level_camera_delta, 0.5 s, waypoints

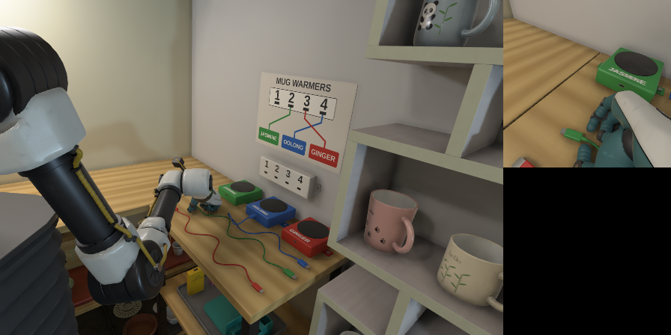R -145 476 843, -39 87 29, 59 0 81, 9, tips 18 30 106, 18 64 108, 6 44 74, -10 40 66, -21 39 60. Base. Camera 472, 3 35 94, 100 -8 0

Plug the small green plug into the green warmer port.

R500503500500500500493t499505500i500495500m500500501r500500500l500500500
